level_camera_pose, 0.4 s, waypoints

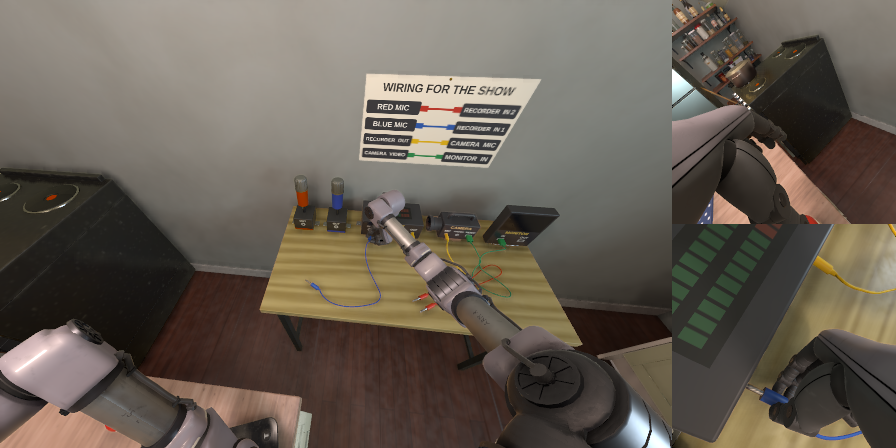R 144 734 571, -62 77 14, 75 64 -19, 9, tips 15 35 125, 21 59 126, 5 60 125, -12 43 56, -28 40 51. L -448 469 73, -3 100 9, 92 7 -40, 96, tips 15 12 123, 26 -105 124, 5 -106 125, -16 -106 122, -40 -102 103. Base. Head -46 49. Camera 780, 0 75 66, 100 0 0
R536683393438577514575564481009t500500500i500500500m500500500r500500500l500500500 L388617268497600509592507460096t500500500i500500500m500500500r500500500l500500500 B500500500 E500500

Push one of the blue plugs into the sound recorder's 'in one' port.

R536683396438577515575564481000t504521493i499487495m500492497
